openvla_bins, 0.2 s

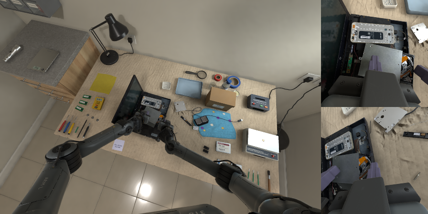R 34 107 942, 0 -26 96, 91 39 10, 0. L -98 46 957, 25 -24 94, 92 37 -15, 0. Base. Camera 966, 0 -36 -93

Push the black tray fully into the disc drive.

111 120 131 128 128 128 1 128 128 128 128 128 128 1 128 128 128
